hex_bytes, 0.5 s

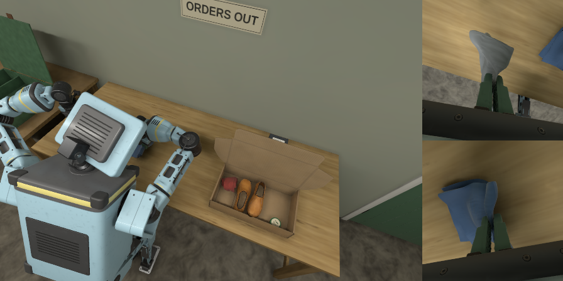R -333 1010 709, -6 100 4, 87 8 -49, 7. L -625 834 719, 0 100 0, 97 0 -24, 4. Base. Camera 1071, 5 79 61, 100 -6 0

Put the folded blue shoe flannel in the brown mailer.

7E46E15257CF7F67C8F4E800800800800800800F69800800800
